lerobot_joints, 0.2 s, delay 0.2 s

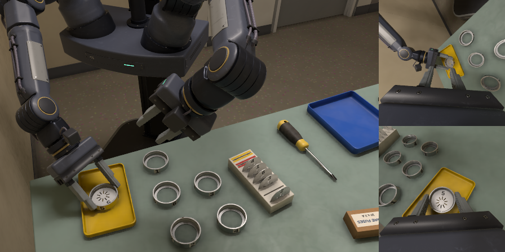R joints -21 86 9 41 16 35 111, 640 229 843, 18 68 -71, 97 -26 0, 63. L joints 26 49 6 43 16 96 -21, 583 340 1026, 0 -68 -73, 0 73 -68, 40. Torso joints 522. Camera 1033 582 1491, -69 -26 -67, -34 94 -1
{"right_j1.pos": -20.6, "right_j2.pos": 85.7, "right_j3.pos": 9.1, "right_j4.pos": 41.5, "right_j5.pos": 16.0, "right_j6.pos": 35.2, "right_j7.pos": 111.0, "right_grip.pos": 57, "left_j1.pos": 26.3, "left_j2.pos": 49.3, "left_j3.pos": 6.3, "left_j4.pos": 42.8, "left_j5.pos": 16.4, "left_j6.pos": 96.2, "left_j7.pos": -21.1, "left_grip.pos": 36, "t1.pos": 522.3}

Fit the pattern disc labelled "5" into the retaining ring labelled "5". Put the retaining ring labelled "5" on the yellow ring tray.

{"right_j1.pos": -20.5, "right_j2.pos": 86.0, "right_j3.pos": 9.1, "right_j4.pos": 41.4, "right_j5.pos": 16.0, "right_j6.pos": 35.1, "right_j7.pos": 110.9, "right_grip.pos": 71, "left_j1.pos": 26.3, "left_j2.pos": 49.3, "left_j3.pos": 6.3, "left_j4.pos": 42.7, "left_j5.pos": 16.4, "left_j6.pos": 96.2, "left_j7.pos": -21.1, "left_grip.pos": 36, "t1.pos": 522.3}
